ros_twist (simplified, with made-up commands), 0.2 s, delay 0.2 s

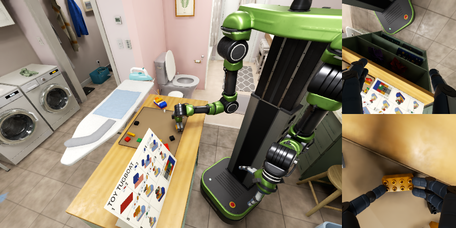R 331 -382 26, 0 -1 -100, 34 94 -1, 48, tips 0 -33 130, 12 32 131, -12 32 131. L 360 212 164, 4 -40 -92, 56 77 -31, 126, tips 0 75 145, 12 -74 147, -12 -74 147. Base. Camera 787 325 880, -37 -66 -65, -84 54 -6

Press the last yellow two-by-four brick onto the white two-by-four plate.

right_twist: {linear: {x: -0.001, y: 0.000, z: 0.007}, angular: {x: 0.00, y: 0.00, z: 0.00}}
right_gripper: {position: 0.029}
right_thumb: {thumb_x: 0.000, thumb_y: 0.006, thumb_z: -0.007}
right_index: {index_x: 0.000, index_y: -0.003, index_z: -0.003}
right_middle: {middle_x: 0.000, middle_y: 0.001, middle_z: -0.001}
left_twist: {linear: {x: 0.000, y: 0.000, z: 0.000}, angular: {x: 0.00, y: 0.00, z: 0.00}}
left_gripper: {position: 0.126}
left_thumb: {thumb_x: 0.000, thumb_y: 0.000, thumb_z: 0.000}
left_index: {index_x: 0.000, index_y: 0.000, index_z: 0.000}
left_middle: {middle_x: 0.000, middle_y: 0.000, middle_z: 0.000}
cmd_vel: {linear: {x: 0.000, y: 0.000}, angular: {z: 0.00}}
